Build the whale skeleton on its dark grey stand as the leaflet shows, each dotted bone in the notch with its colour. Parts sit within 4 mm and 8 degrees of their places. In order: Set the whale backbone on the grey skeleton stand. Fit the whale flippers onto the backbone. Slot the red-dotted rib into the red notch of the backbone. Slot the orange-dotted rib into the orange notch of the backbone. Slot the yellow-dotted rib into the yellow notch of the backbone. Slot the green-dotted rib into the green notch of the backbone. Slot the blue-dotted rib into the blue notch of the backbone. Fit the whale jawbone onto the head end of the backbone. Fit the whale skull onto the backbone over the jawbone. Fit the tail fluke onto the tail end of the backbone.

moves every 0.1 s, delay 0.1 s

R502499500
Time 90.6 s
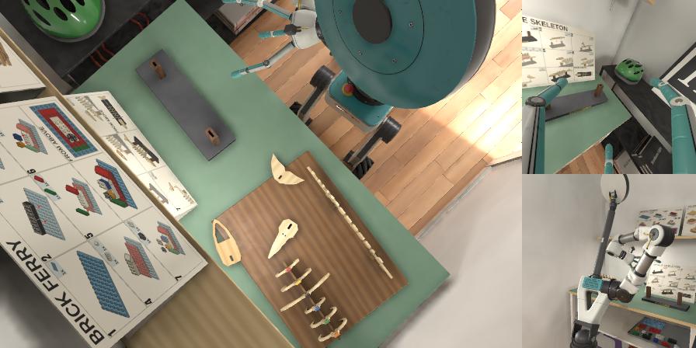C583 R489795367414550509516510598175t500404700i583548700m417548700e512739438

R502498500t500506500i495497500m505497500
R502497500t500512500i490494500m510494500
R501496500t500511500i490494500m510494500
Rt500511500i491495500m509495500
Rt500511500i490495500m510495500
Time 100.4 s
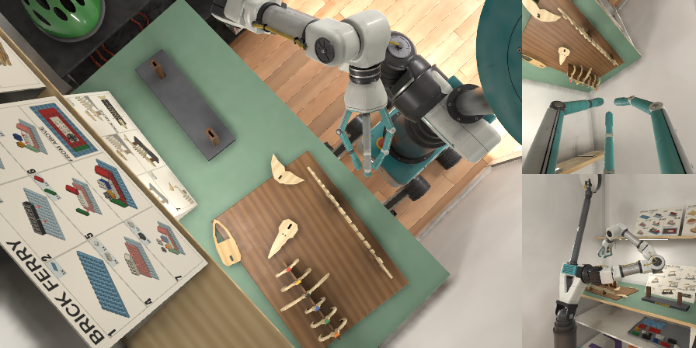C583 R558776286513564424578446468024t500482699i515509699m485509699e487779379

R511529472513497508500
R509531474512497510500
R506532476511497510500e515462503
R505531479510498511500e515461508
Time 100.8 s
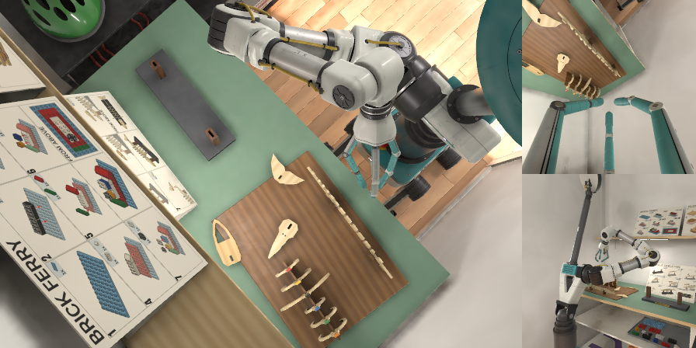C583 R561787276510576435583458463024t500482699i515509699m485509699e486772361

R504527484509498510500
R503529485509498510500
R500525483508498509500
R504519489506498509500
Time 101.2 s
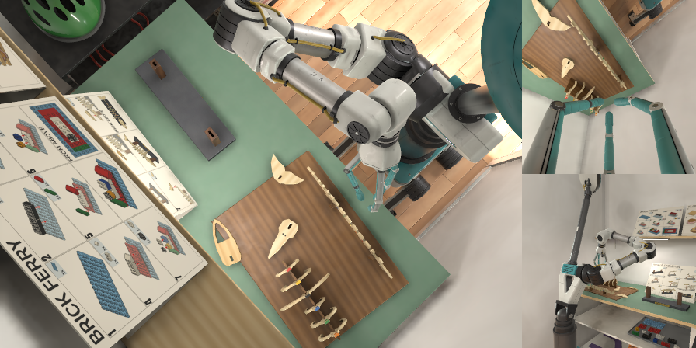C583 R561799270502584445588473461024t500482699i515509699m485509699e491760358

R504516492505498507500
R501516492505499506500
R501513494504499505500
R502509496503499505500
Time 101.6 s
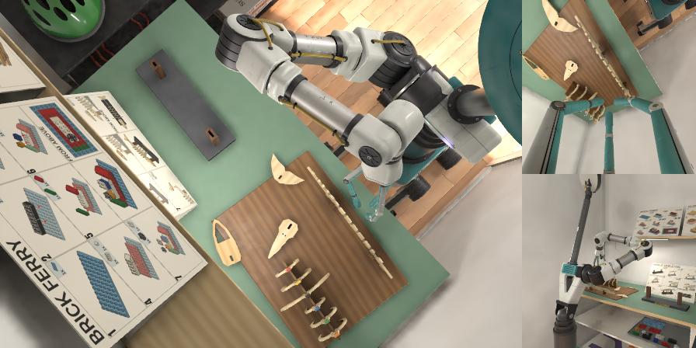C583 R561806267495587451591484462024t500482699i515509699m485509699e492757349

R502505497
hold
hold
R501500500
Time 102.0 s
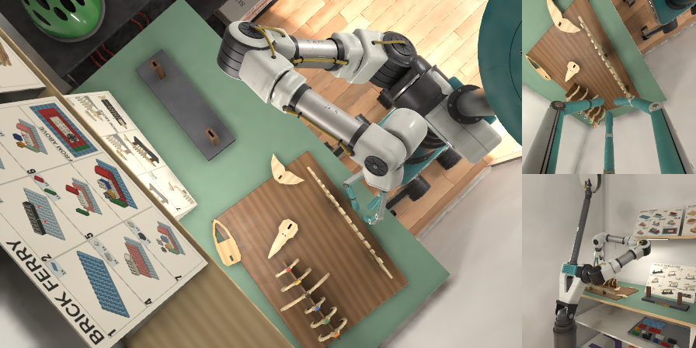C583 R561808265492588454592489462024t500482699i515509699m485509699e493756345

hold
hold
hold
R502504496501499501500
R501510491502497502500
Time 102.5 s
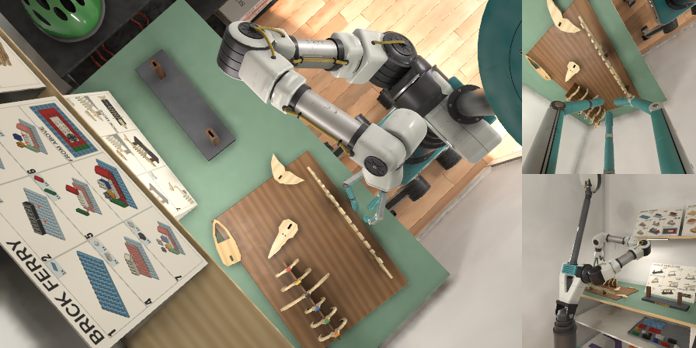C583 R561808266492588454592489462024t500482699i515509699m485509699e493756345

R501517487505492504500
R501522486509485506500
R501524488512478507500
R500525489514474508500
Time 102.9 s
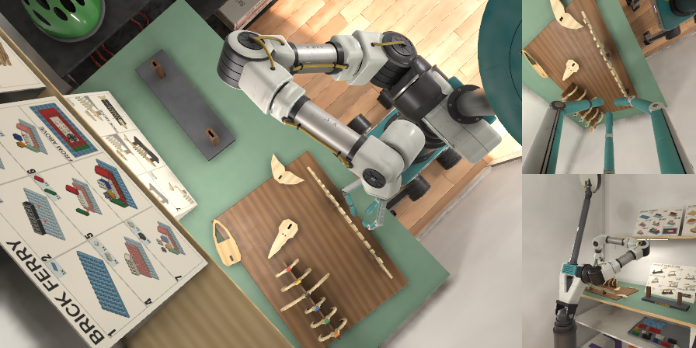C583 R561814262492590458595494470024t500482699i515509699m485509699e493758339

R500524492515471508500
R501522493516470507500
R501521494516470506500
R501522495515470505500
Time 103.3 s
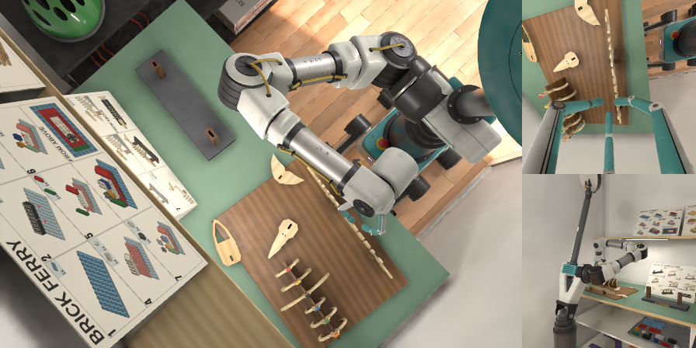C583 R561823260495596473600505503024t500482699i515509699m485509699e493765329

R501524495515469503500
R501526496514470502500e501522478
R501527496513473501500e500522481
R501526497510477500500e500520485
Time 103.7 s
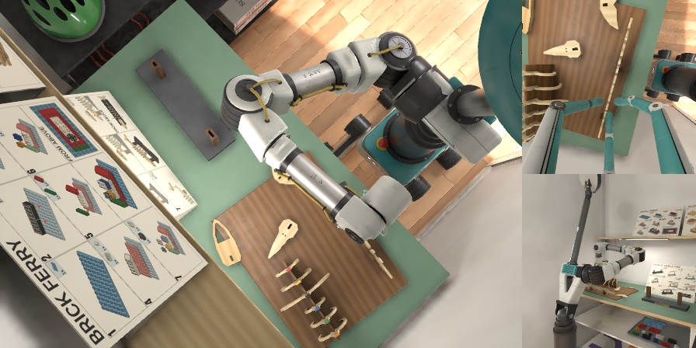C583 R561832259498599490592505539024t500482699i515509699m485509699e493772320

R501523498507485500500
R501519499504492500500
R501512500501497500500
R502506500
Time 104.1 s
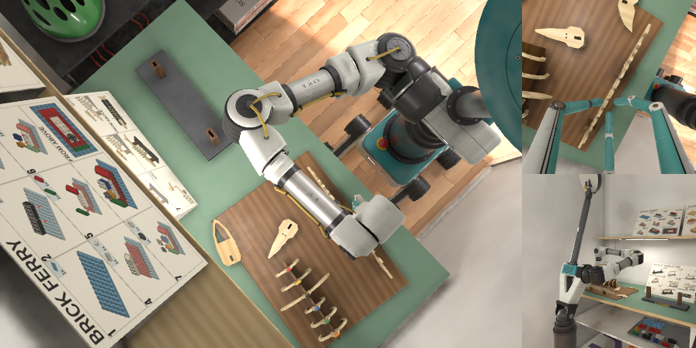C583 R561840259500600500581500558024t500482699i515509699m485509699e493777315

hold
hold
hold
R501506500
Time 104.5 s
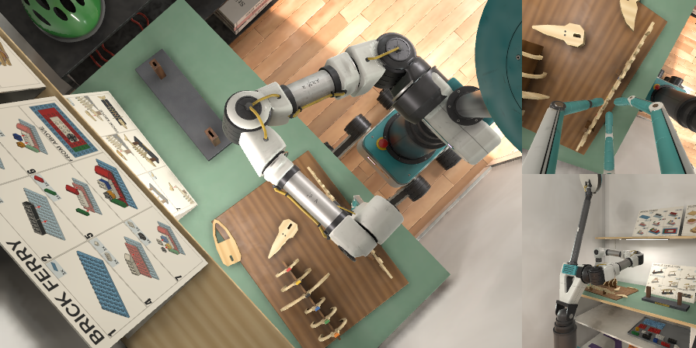C583 R561842259500600500581500559024t500482699i515509699m485509699e493778315

R501513500
R501519499
R501520499
R502518500
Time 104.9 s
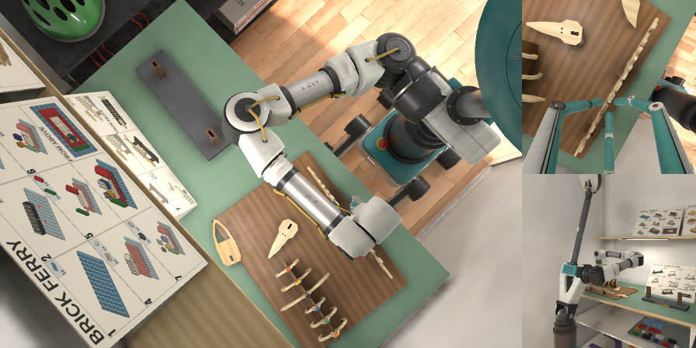C583 R561847259500600500581500559024t500482699i515509699m485509699e493781315

R502515500
R501511500
R501508500t500502500i498499500m502499500
R501505500t500504500i496497500m504497500
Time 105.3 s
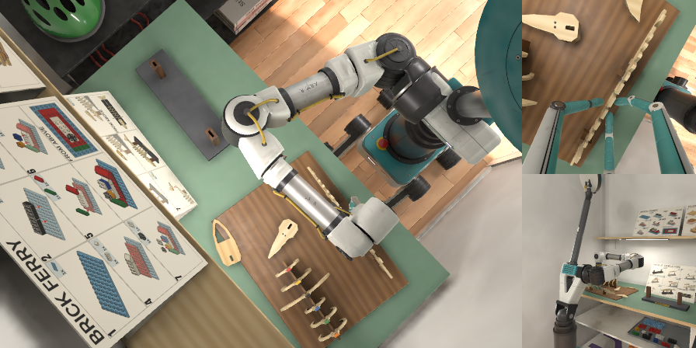C583 R561852259500600500581500559024t500482699i515509699m485509699e492784314

Rt500504500
Rt500504500i496498500m504498500
Rt500504500i496498500m504498500
Rt500504500i496498500m504498500
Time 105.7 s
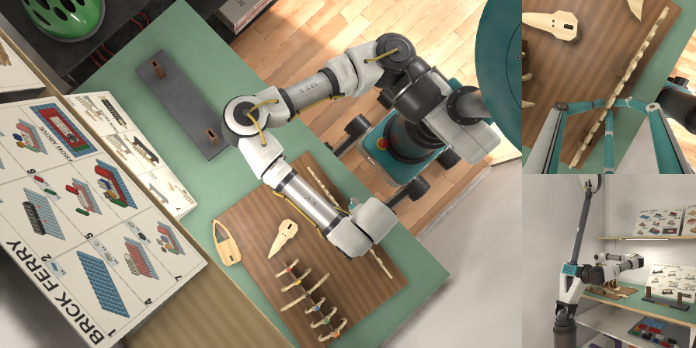C583 R561853259500600500581500559012t500487699i510506699m490507699e492785314

Rt500504500i496497500m504497500
Rt500499500i501500500m504497500
Rt500499500m504496500
Rm505496500
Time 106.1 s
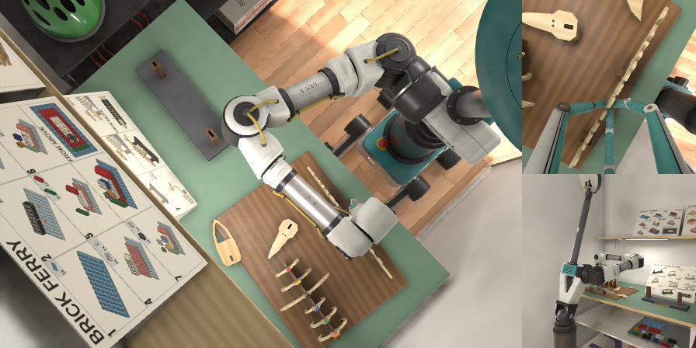C583 R561853259500600500581500559008t500488700i509506700m493505700e492785314

Rt500504499i496497499m504496498
Rt500508497i490494496m508494495
Ri490494496m508493495
Rt500507498i493494497
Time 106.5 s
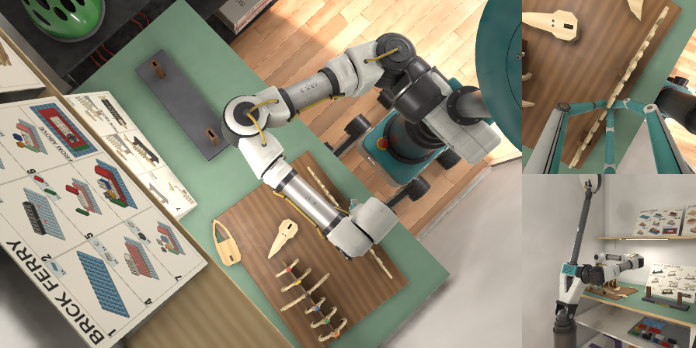C583 R561853259500600500581500559004t500490699i506505699m496505699e492785314

hold
Ri494495498m506493497
hold
hold
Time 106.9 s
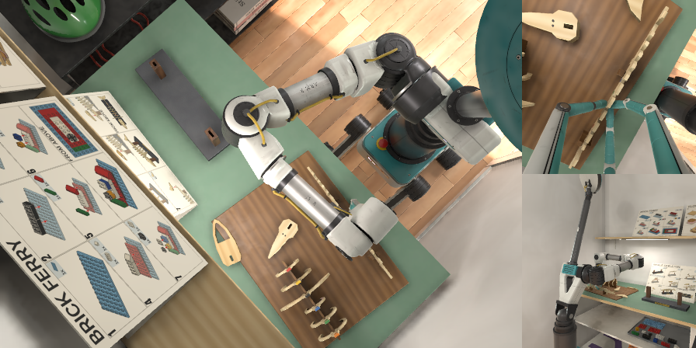C583 R561853259500600500581500559003t500490699i506505699m496505699e492785314

R501491500
R501482500
R500469501
R498461503499499501500i493495497m507494497
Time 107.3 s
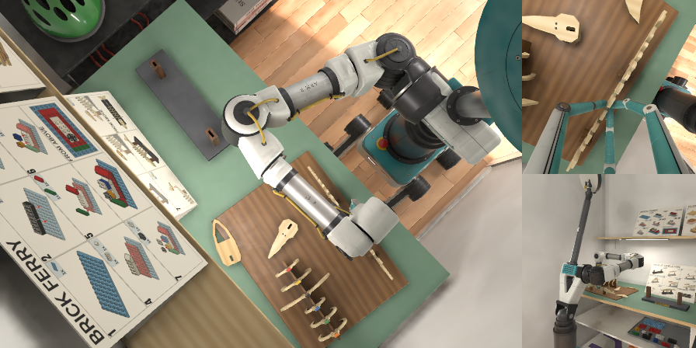C583 R561850259500600500581500559003t500490699i506505699m496504699e492783314

R491454509497499504500
R483451516495499508500
R470453526492500512500
R460458535489500516500
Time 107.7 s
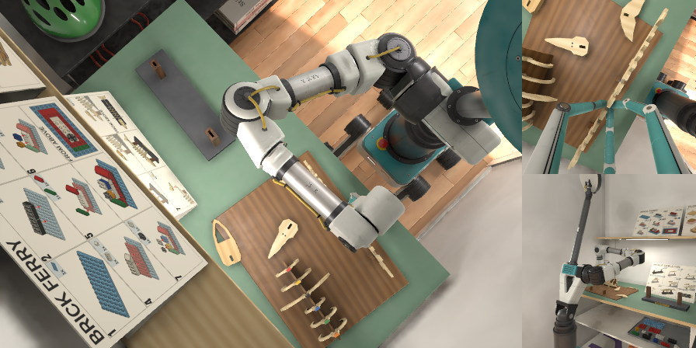C583 R556834262494600495580507559003t500490699i505505699m496504699e492775319

R451467542487500518500e486481572
R447474546486499519500e490480587
R444480547487499518500e493491595
R443484548488499517500e497504600
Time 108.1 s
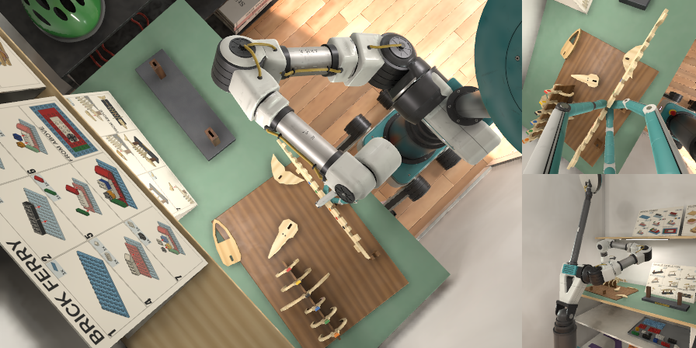C583 R537823276474594480576533557003t500490699i505505699m496504699e489767342

R442488548491500514500e499523598
R441491546493500511500e504536599
R441491546495500508500e513543598
R440491546497499505500
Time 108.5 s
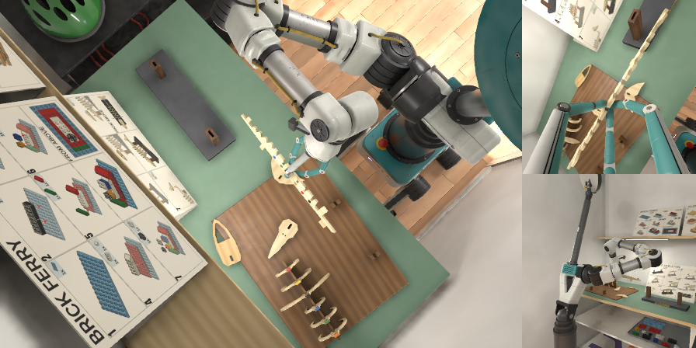C583 R516819291460586469569551552003t500490699i505505699m496504699e489771376

R438492546501499500500
R437493545504499496500
R437494544507499493500
R436494544509499490500
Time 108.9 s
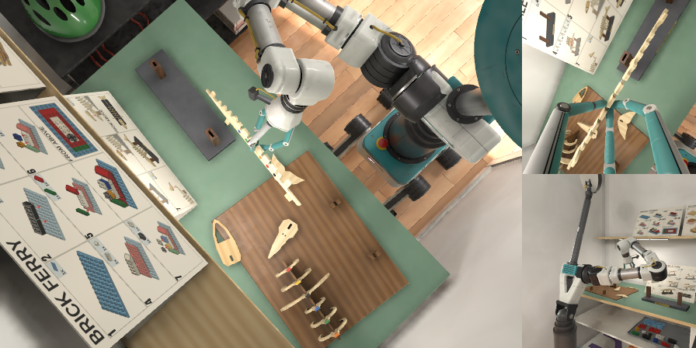C583 R494816308462587469568550554003t500490699i505505699m496504699e497787405

R436495543512500487500
R435496543514500485500
R435498542515500484500
R436500542515499483500
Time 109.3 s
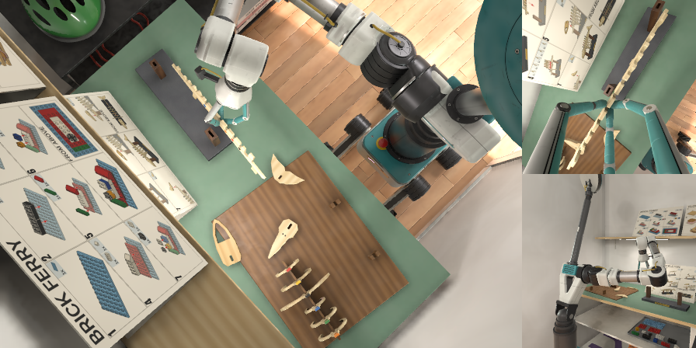C583 R472816324477596481575530560003t500490699i505505699m496504699e501792413

R441503538513499485500
R448505534512500488500
R457506529509500492500
R465507525507500495500
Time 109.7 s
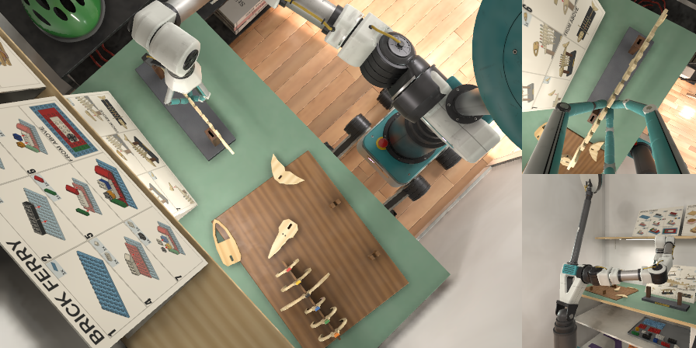C583 R453818338496600495577506563003t500490699i505505699m496504699e498790408

R474512518e501491497
R483516512503500499500e501497500
R491512506e501501502
R497506503e500502500
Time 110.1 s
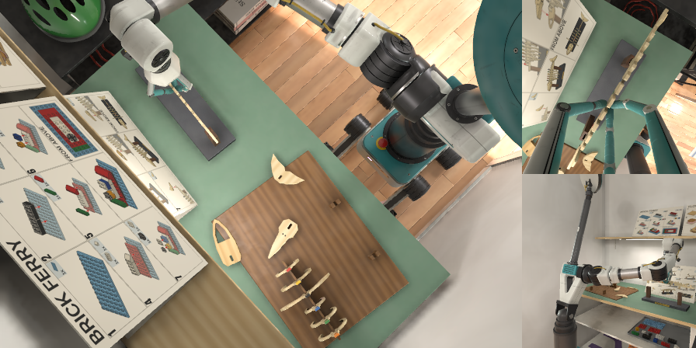C583 R444823345501600500577499563003t500490699i505505699m496504699e498786406

hold
R502498500500500501500
hold
hold
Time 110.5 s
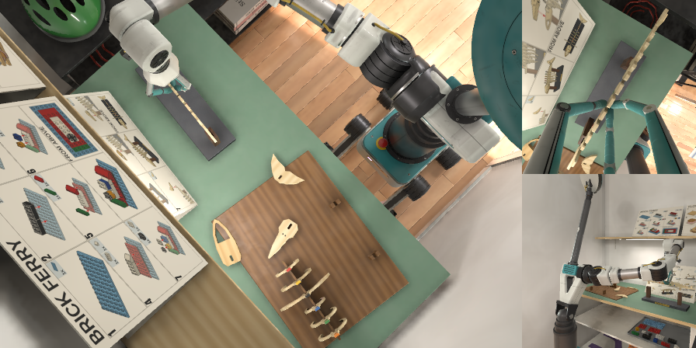C583 R443824346501600500577499563003t500490699i505505699m496504699e498787407

R502500501499500502500
R503503502498500503500
R504505503498500504500
R504505503498500504500
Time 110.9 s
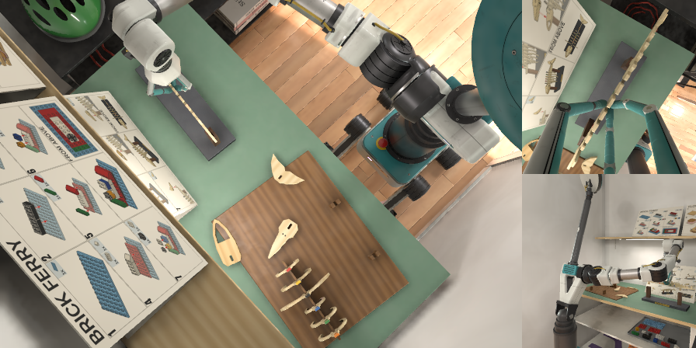C583 R443825346498600499577502563003t500490699i505505699m496504699e498788408

R504505502
R503505501
R502505500
R502505500
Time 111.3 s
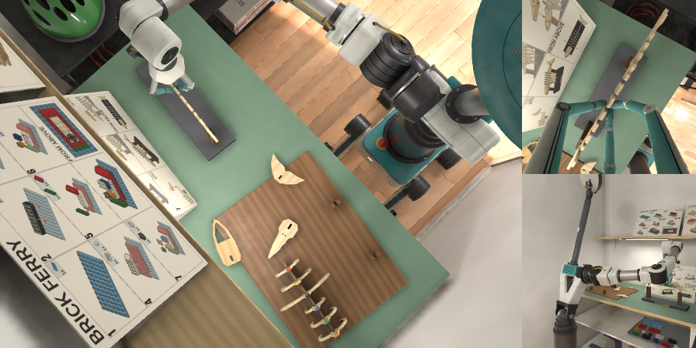C583 R444827347495600498577505563003t500490699i505505699m496504699e500790411

R502505500
R502505500
R501504500
hold
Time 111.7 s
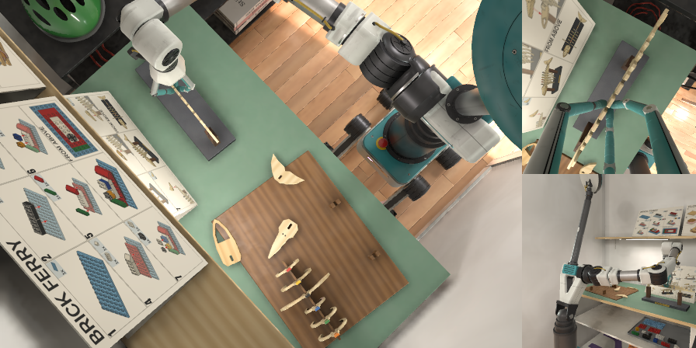C583 R444829347495600498577505563003t500490699i505505699m496504699e500791412

hold
hold
R502502500
R502506500
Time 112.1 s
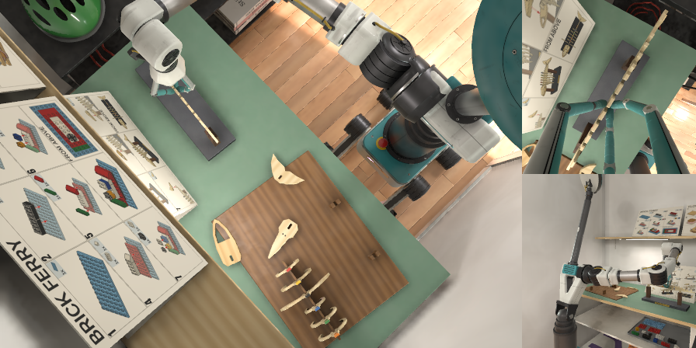C583 R444830347495600498577505563003t500490699i505505699m496504699e500791412

R502508501
R502508500i494494497m508493496
R502505500
hold
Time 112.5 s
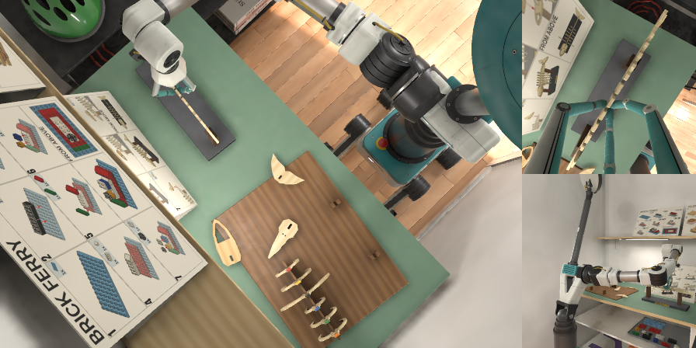C583 R444833347495600498577505563003t500489699i506504699m496504699e501792413

hold
Rt500505498i496496498m505495497
R501499500t500502499i498499499m502498499
Rt500499500i501500500m499500500
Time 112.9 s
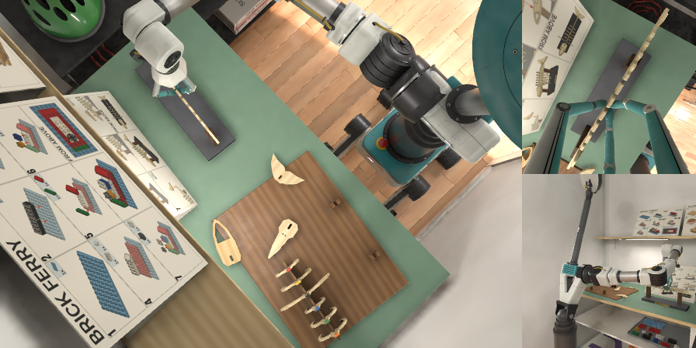C583 R444833347495600498577505563003t500489699i506504699m496504699e501792413

Rt500499500i501501500m499501500
Rt500498500i502501500m498501500
Rt500498500i502501500m498501500
Rt500495500i506502500m493503500
Rt500495500i507503500m491504500
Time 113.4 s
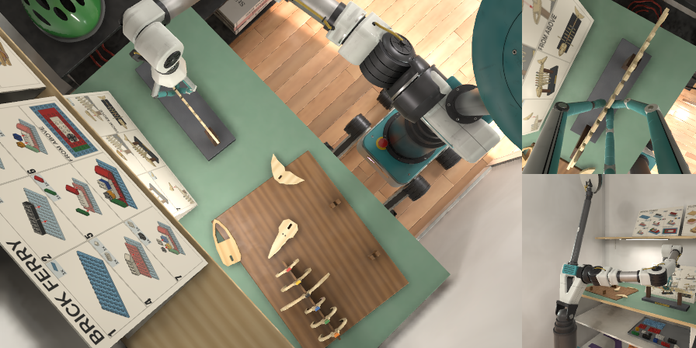C583 R444834347495600498577505563009t500487699i508506699m494506699e501792413

hold
Ri503501500m496501500
R501497500
R501490500
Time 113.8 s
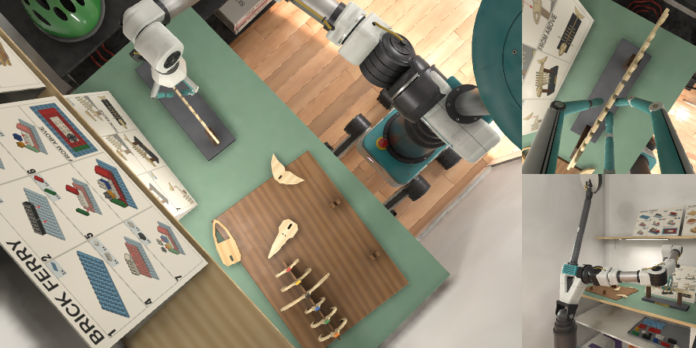C583 R444834347495600498577505563023t500482699i515509699m485510699e501792413

R502481499
R503472498
R506468495499499500500t500501500m501499500
R512469486498499502500t500504499i496498499m505497499
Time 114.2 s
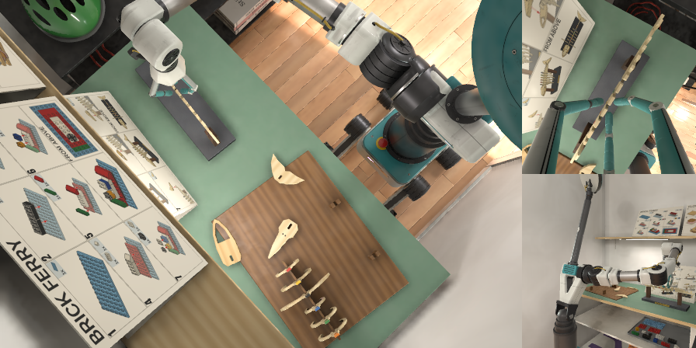C583 R444829347495600498577505563024t500482699i515509699m484509699e500791412

R521472474497498504500t500501500i499500500m501499500
R532477459495497506500t500503499i497498499m503498499e499491495
R540482448493496509500t500499501i502501501m498501501
R545487442491495511500
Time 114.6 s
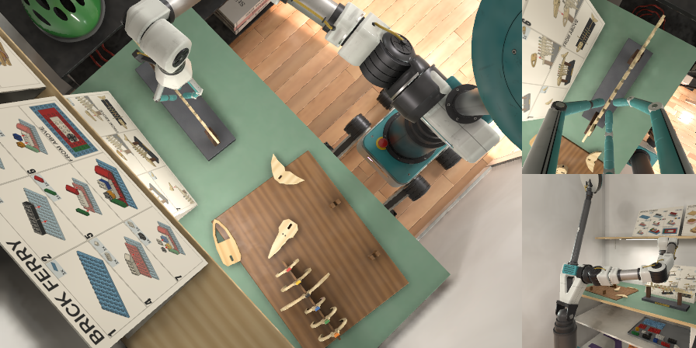C583 R449819339491599494576510565018t500484699i513508698m487507699e499788409

R548491439490494512500i502501501
R548494439489494512500
R548496439489494513500e496492491
R548497439490493513500e494487485
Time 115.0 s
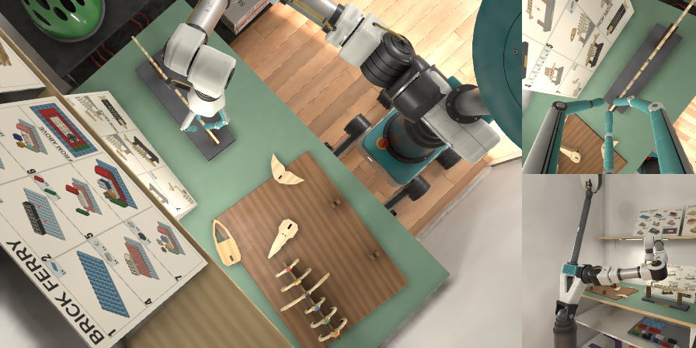C583 R464816317478596483569528567021t500483700i515508699m486508700e498785407

R548497439490492513500e493483479
R548498438492492513500e490479472
R547499438493492512500
R548499438495492511500
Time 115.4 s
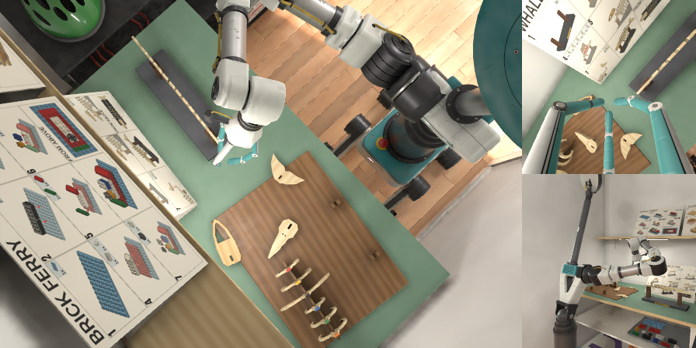C583 R479815295464589471557545569021t500483700i515508699m486508700e495778399

R547500438496492510500
R546501437498493509500e493467435
R546501437500493508500e498465429
R546500437501494506500e503467425
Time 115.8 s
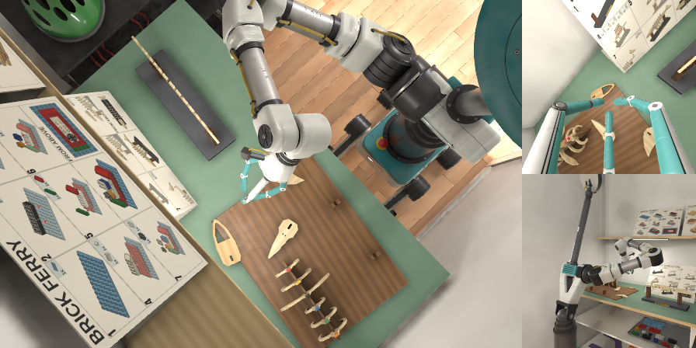C583 R494815272456582464544555571021t500483700i515508699m486508700e491767379

R546501437503494505500e508471422
R545502437504494503500
R545503437505494501500
R544504437505495500500
